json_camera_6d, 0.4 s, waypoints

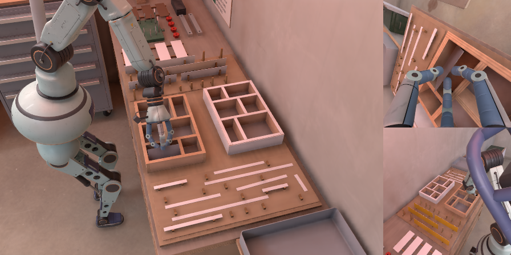R -107 66 1327, 15 98 14, -19 -11 97, 18, tips 0 -17 146, 15 9 147, -14 9 147. Base. Camera 1079, 0 -70 -72
{"arm": {"position": [-0.107, 0.066, 1.327], "rotation": [-0.970, 0.170, -0.172, -0.193, -0.112, 0.975], "gripper": 0.018, "thumb": [0.000, -0.017, 0.146], "index": [0.015, 0.009, 0.147], "middle": [-0.014, 0.009, 0.147]}, "base": [0.000, 0.000, 0.000]}

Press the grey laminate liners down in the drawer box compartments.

{"arm": {"position": [-0.108, 0.035, 1.312], "rotation": [-0.992, 0.097, -0.077, -0.091, -0.151, 0.984], "gripper": 0.018, "thumb": [0.000, -0.018, 0.147], "index": [0.015, 0.009, 0.146], "middle": [-0.015, 0.009, 0.146]}, "base": [0.000, 0.000, 0.000]}
